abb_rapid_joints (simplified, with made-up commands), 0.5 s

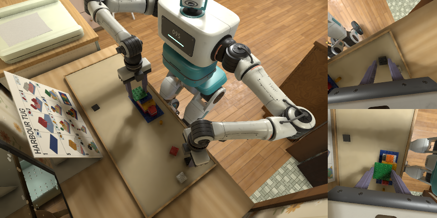R joints 106 13 -94 102 -76 87 3, 375 10 118, 1 0 -100, -100 8 -1, 63. L joints 85 78 -84 114 -90 92 13, 385 380 54, 0 0 -100, 39 92 -1, 42. Torso joints 264. Base. Camera 638 489 816, -36 -40 -84, -77 64 2
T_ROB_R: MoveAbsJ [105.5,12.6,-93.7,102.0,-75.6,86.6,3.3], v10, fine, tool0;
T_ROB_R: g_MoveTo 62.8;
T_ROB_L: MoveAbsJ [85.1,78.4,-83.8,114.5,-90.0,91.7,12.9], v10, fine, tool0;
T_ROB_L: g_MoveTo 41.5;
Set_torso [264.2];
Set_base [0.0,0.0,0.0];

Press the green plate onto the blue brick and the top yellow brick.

T_ROB_R: MoveAbsJ [104.8,12.3,-94.1,106.7,-76.3,85.0,8.0], v60, fine, tool0;
T_ROB_R: g_MoveTo 53.0;
T_ROB_L: MoveAbsJ [85.1,78.5,-83.8,114.5,-90.0,91.7,12.9], v10, fine, tool0;
Set_base [-0.1,0.0,0.0];
